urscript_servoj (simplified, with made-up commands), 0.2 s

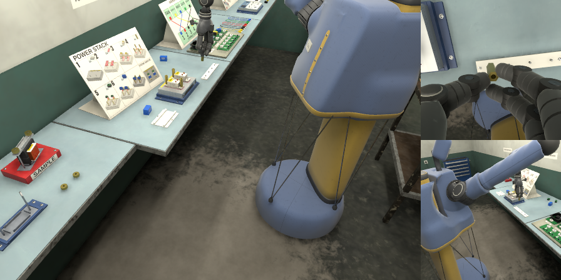R joints 136 49 -130 127 -71 19 -73, 610 -307 962, 3 -1 -100, -59 -81 -1, 0, tips 0 -12 176, 15 15 178, -15 4 175. Torso joints 562. Base. Camera 751 1185 1579, -10 -77 -63, -99 11 3
servoj([2.3747, 0.8593, -2.2604, 2.2181, -1.2472, 0.3356, -1.2665])
rq_move(255)
set_thumb([0.000, -0.012, 0.176])
set_index([0.015, 0.015, 0.178])
set_middle([-0.015, 0.004, 0.175])
set_torso([0.562])
set_base([0.000, 0.000, 0.0000])

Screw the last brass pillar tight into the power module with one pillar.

servoj([2.3649, 0.7854, -2.2510, 2.1834, -1.2028, 0.3477, -1.6343])
set_thumb([0.000, -0.006, 0.172])
set_index([0.015, 0.004, 0.174])
set_middle([-0.015, 0.003, 0.175])
set_base([0.000, 0.000, 0.0001])
